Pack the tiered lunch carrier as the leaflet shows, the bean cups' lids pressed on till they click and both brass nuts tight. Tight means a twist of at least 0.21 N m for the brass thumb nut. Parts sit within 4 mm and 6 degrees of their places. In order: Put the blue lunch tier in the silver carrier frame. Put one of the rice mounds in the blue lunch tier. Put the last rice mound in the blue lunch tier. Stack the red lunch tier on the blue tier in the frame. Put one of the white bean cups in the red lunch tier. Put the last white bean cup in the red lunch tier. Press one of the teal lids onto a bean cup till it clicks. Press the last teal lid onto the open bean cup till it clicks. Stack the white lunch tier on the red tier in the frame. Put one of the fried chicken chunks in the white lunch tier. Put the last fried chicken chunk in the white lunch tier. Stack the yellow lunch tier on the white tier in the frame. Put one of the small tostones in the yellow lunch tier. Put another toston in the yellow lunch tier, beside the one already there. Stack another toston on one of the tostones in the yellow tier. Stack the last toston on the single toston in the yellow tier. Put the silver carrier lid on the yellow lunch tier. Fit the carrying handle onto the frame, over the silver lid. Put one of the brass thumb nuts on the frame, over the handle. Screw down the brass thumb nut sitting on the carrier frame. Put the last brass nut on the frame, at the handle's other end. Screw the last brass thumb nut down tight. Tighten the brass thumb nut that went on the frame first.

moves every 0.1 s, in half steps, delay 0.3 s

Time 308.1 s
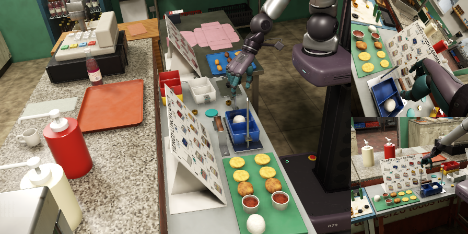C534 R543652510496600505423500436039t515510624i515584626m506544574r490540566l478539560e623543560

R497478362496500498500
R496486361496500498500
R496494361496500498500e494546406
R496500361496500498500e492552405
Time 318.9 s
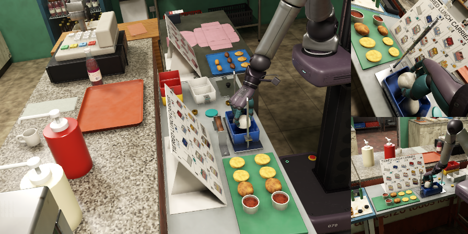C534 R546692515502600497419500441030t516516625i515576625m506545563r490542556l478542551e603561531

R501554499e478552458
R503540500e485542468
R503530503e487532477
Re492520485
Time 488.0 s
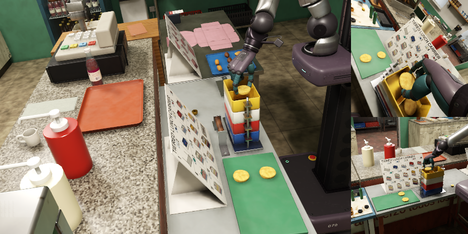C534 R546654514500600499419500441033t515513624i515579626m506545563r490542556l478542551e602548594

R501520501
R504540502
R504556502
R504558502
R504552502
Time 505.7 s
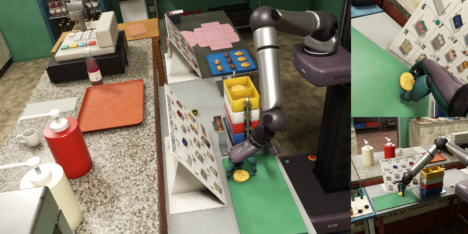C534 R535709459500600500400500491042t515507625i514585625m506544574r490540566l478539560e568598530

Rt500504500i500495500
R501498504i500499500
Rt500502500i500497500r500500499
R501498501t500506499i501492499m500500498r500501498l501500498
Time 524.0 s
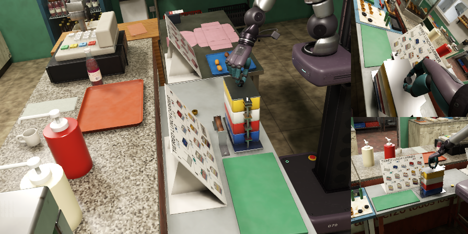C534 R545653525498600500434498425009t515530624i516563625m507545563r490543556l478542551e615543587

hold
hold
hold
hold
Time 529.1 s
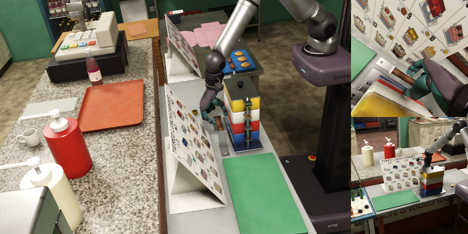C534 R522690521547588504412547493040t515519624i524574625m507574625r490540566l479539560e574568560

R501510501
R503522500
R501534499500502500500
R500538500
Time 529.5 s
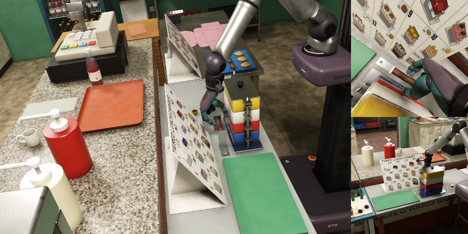C534 R522691521547588504412547493040t515519624i524574625m507574625r490540566l479539560e573568560

R501536501
R503530503t500504500i500495500m500496500
R501520501
Rt500504500i500495500m500496500
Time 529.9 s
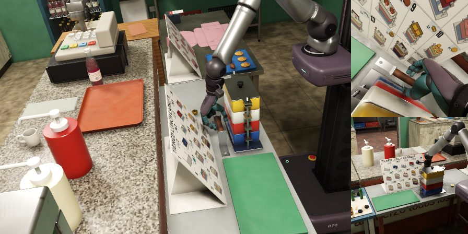C534 R522696521547588503412547493040t515519624i524574625m507574625r490540566l479539560e571571559

Rt500503500i500495500m500496500
R501500501t500503500i500495500m500496500
Rt500503500i500495500m500496500
Rt500503500i500495500m500496500
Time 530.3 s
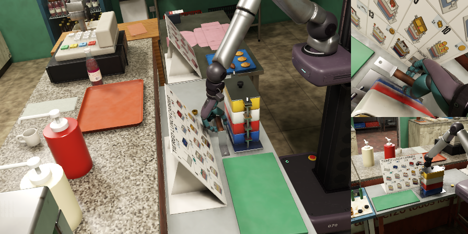C534 R522699521547588503412547493031t515523624i524569625m506570625r490540566l479539560e570573557

Rt500503500i500495500m500496500
Rt500504500i500499500m500496500
Rt500499500i500501500m500496500
Rt500501500i500498500m499500500
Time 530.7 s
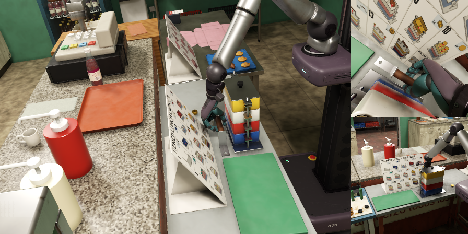C534 R522700521547588503412547493022t515527624i524563626m506564625r490540566l479539560e570573557

Rt500506499i499495499m500498499r500500499l500500499
Rt501512497i499493498m500496498r500500497l500500497
Rt501515496i499492497m500494497l501500497
R501498501t501513496r500500497
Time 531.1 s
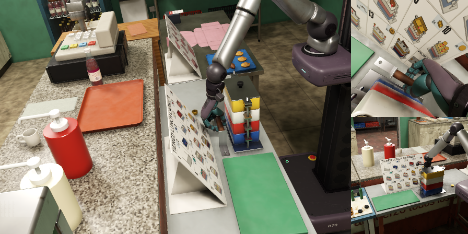C534 R522700521547588503412547493020t515527624i524562626m506563625r490540566l479539560e570573557

R501490501t501513496i499491497m499493497r500500497l501501498
R501474501i499492498r500500497l500500498
R501446501r500500497l500500498
R501414501r500500497l500500498
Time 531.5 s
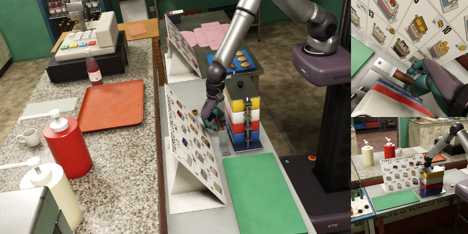C534 R522700521547588503412547493017t515530624i524561625m506562625r490540563l479539557e570573557

R501386501
R503366503t502513497r500501497l500501498
R504356502
R504350502
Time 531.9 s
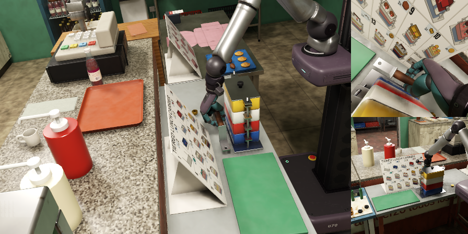C534 R522691521546589503412547493017t515530624i524561626m506562625r490540559l479540554e572569559

R505350503m500493498r499501499l500501499
R505348503
R507348502
R508350503r500502499
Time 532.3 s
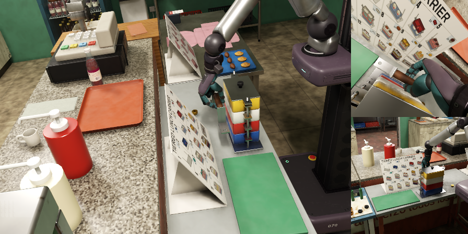C534 R522668521546589503412546494017t515530624i524561626m506562625r490541557l479541552e582559563

R511360503e546472521
R517378504
R531410507
R555448510
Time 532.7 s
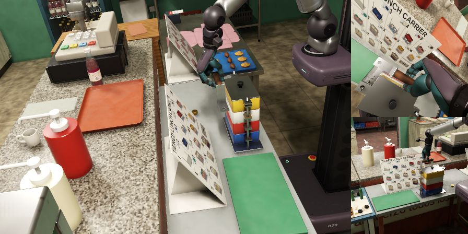C534 R523644521546589503412546493017t515530624i524561626m506562625r490543556l478542551e592552567

R580480514
R602502518
R602516518
R578526515
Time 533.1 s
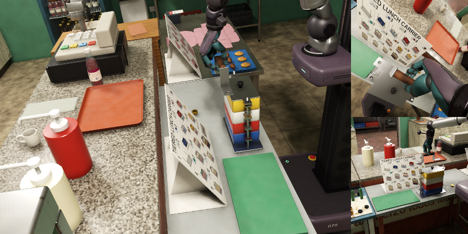C534 R529631522546589503412546493017t515530624i524561626m506562625r490543556l478542551e600548570

R549524510
hold
R511506503500498500500
hold
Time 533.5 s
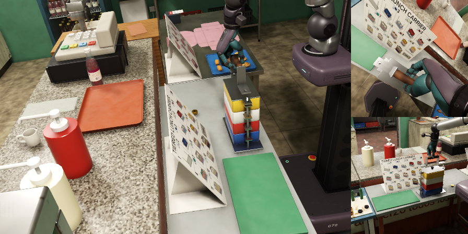C534 R543634524546589503412546493017t515530624i524561626m506562625r490543556l478542551e612543572

R503498503
hold
hold
R500502503501500501500
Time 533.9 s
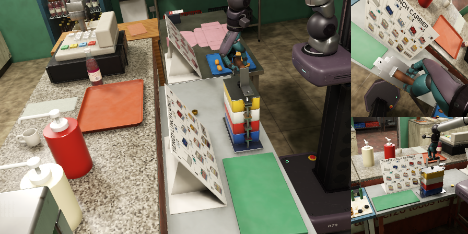C534 R545635524546589504412547493017t515530624i524561626m506562625r490543556l478542551e614543573

R500504503503500503500
R500508503
R501510504
R501512504
R503514503
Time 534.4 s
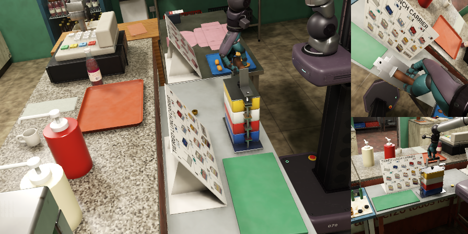C534 R545636524546589504411546493017t515530624i524561626m506562625r490543556l478542551e614543572

R503516503
R503516503
R503518503
R501518501i498491497m500493497
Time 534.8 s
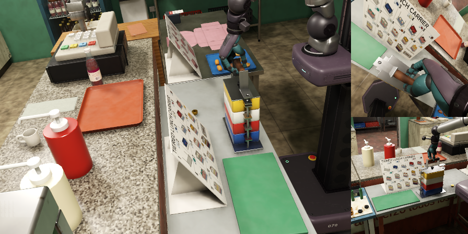C534 R544638524545589505411546493017t515530624i524561626m506562625r490543556l478542551e613543572

R501518501
R503514503
R503508503
hold
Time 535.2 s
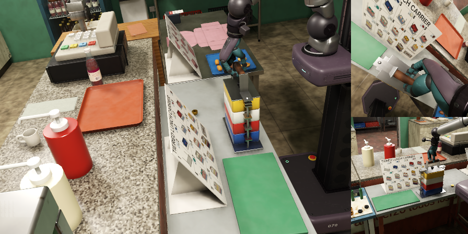C534 R544641524545589505411546493017t515530624i524561626m507562625r490543556l478542551e611543572

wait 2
Rt501507499i499496499m500497499
Rt500501500i500501500m500500501
R503496503t500498500i500502500m500502500
R503492503t500496500i500504500m500504500
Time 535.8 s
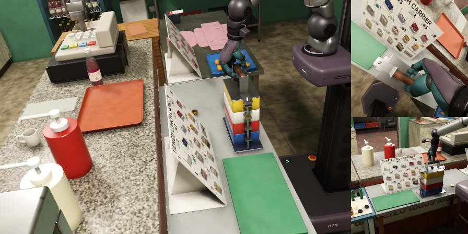C534 R544643524545589505411546493018t515529625i524561626m507562626r490543556l478542551e611544571

R503480503t500490499i500513499m500511499r500499502l500499501
R503462503t500491500m500511500r500500504l500498504
R502432509500498503500t500496500i500507500m500507500r500499504l500499503
R502406517498496504500r500497504l501499506
R499402544495486510500r500497504
R496416571494476514500r500499505l501499504
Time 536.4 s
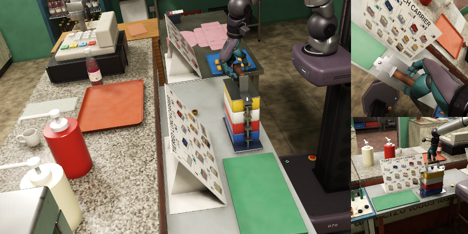C534 R544641524545589505411545493037t515520624i524572625m507572625r490543558l478540553e612543572

R495448596490468519500
R494480610488462522500t500499500i500501500r500500502
R495508620487460525500r500500501
R493526624487460525500
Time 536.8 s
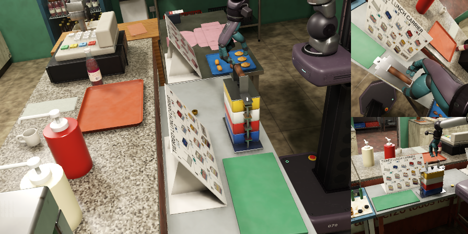C534 R544627530541591506410541487039t515520624i524574625m507574625r490540564l479539559e621541575

R493546624489460526500
R494564621489460526500
R494584613489462526500
R493600603489466523500
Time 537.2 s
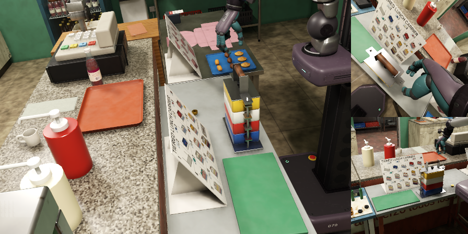C534 R542626548528596507411528465040t515519624i524574625m507574625r490540566l479539559e632540577

R494614592492470521500
R496624579493474517500
R497632565495478515500
R499638555495482512500
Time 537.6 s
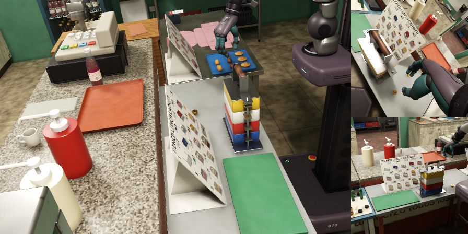C534 R540638566514599504417514445040t515519624i524574625m507574625r490540566l479539559e631540578

R499640544497486511500
R501642534498488507500
R501642526498490507500e394570609
R502642520e400584619
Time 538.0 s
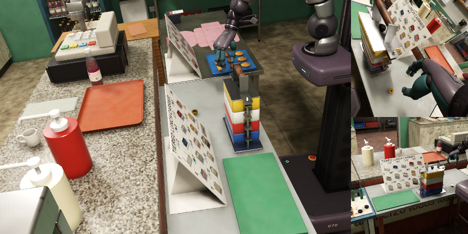C534 R539659577505600501425505435040t515519624i524574625m507574625r490540566l479539559e615543585

R502632514
R502618509500498503500
R504598504500498503500
R504578502
